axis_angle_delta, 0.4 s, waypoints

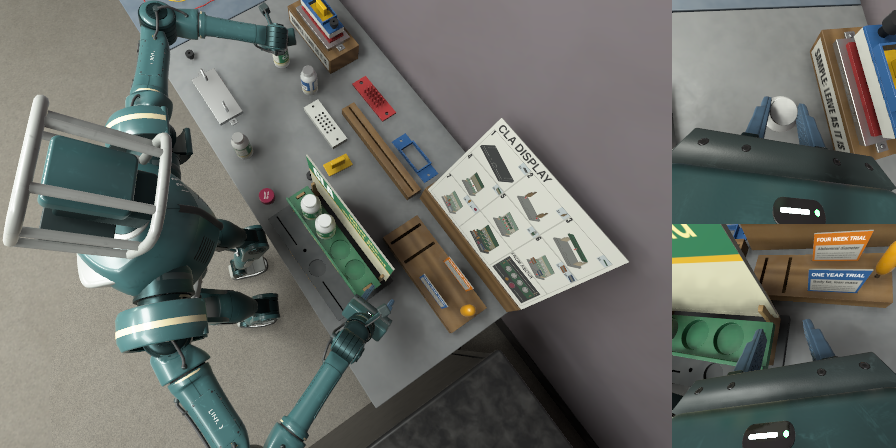R 510 -229 956, 55 48 -68, 65 -76 -1, 52. L 385 648 947, 1 64 -77, 100 -2 0, 35. Base. Camera 381 -306 2005, 5 27 -96, 98 -21 -1

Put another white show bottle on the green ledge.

right position: 0.0 0.0 0.0; rotation: 0.86 0.50 0.01 0.1
left position: 1.5 -4.3 8.4; rotation: -0.04 0.00 -1.00 12.8; gripper: 0.0
base: 0.0 0.0 0.0
